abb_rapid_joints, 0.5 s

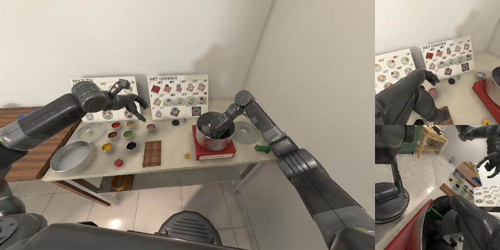R joints 56 19 -45 67 86 -99 -76, 478 -93 149, -7 0 -100, -40 91 3, 0, tips 16 39 124, 24 56 125, 7 51 125, -10 43 56, -22 42 51. L joints 51 69 -45 119 61 -63 72, 476 259 282, 12 -45 -88, -97 -26 0, 72, tips 15 -3 124, 24 -90 125, 7 -90 125, -10 -40 66, -22 -39 59. Torso joints 390. Base. Head 7 47. Camera 72 11 662, 68 8 -73, 12 -99 0
T_ROB_R: MoveAbsJ [56.0,19.3,-44.5,66.9,86.4,-98.9,-75.6], vmax, fine, tool0;
T_ROB_R: g_MoveTo 0.0;
T_ROB_R: Set_thumb [15.7,39.4,124.4];
T_ROB_R: Set_index [24.3,55.5,125.1];
T_ROB_R: Set_middle [6.7,51.3,125.2];
T_ROB_R: Set_ring [-10.1,43.4,55.6];
T_ROB_R: Set_little [-21.8,41.6,50.9];
T_ROB_L: MoveAbsJ [51.0,68.8,-44.6,119.5,60.8,-63.3,71.6], vmax, fine, tool0;
T_ROB_L: g_MoveTo 71.9;
T_ROB_L: Set_thumb [15.1,-3.3,124.3];
T_ROB_L: Set_index [23.5,-90.2,125.4];
T_ROB_L: Set_middle [6.8,-90.2,125.4];
T_ROB_L: Set_ring [-9.9,-40.2,66.0];
T_ROB_L: Set_little [-21.6,-38.9,59.4];
Set_torso [390.0];
Set_base [0.0,0.0,0.0];
Set_head [6.9,46.9];

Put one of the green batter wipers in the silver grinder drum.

T_ROB_R: MoveAbsJ [55.8,19.4,-44.6,67.1,86.1,-98.5,-75.9], vmax, fine, tool0;
T_ROB_R: g_MoveTo 1.1;
T_ROB_R: Set_thumb [15.2,38.8,124.4];
T_ROB_R: Set_index [24.4,57.2,125.3];
T_ROB_R: Set_middle [6.7,53.1,125.3];
T_ROB_R: Set_ring [-10.2,43.7,55.3];
T_ROB_R: Set_little [-21.2,41.1,51.4];
T_ROB_L: MoveAbsJ [51.1,68.8,-44.6,119.4,60.8,-63.3,71.5], vmax, fine, tool0;
T_ROB_L: g_MoveTo 71.6;
T_ROB_L: Set_thumb [15.0,-3.5,124.3];
T_ROB_L: Set_index [23.3,-89.9,125.4];
T_ROB_L: Set_middle [6.4,-90.7,125.4];
T_ROB_L: Set_ring [-10.0,-40.2,65.8];
T_ROB_L: Set_little [-21.4,-38.9,59.4];
Set_base [-0.1,0.1,0.0];
